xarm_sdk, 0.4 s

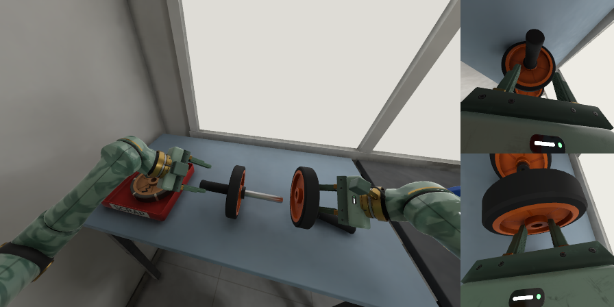R 482 -164 127, 42 68 -60, 83 -4 55, 43. L 485 151 146, 39 -67 -63, 83 -4 56, 65. Base. Head 10 38. Camera 180 15 495, 77 14 -62, 17 -98 0
right.set_servo_cartesian([482.1, -164.5, 126.9, 137.3, -35.6, 115.9])
right.set_gripper_position(334)
left.set_servo_cartesian([485.0, 151.2, 146.0, 138.6, 32.9, 61.5])
left.set_gripper_position(504)
base.move(0.0, 0.0, 0.0)
head.move(10.1, 38.1)

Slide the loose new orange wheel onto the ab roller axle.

right.set_servo_cartesian([476.4, -170.3, 95.4, 137.5, -35.5, 115.6])
right.set_gripper_position(256)
left.set_servo_cartesian([483.3, 171.7, 116.6, 139.0, 32.5, 61.7])
base.move(-0.1, -0.1, 0.0)
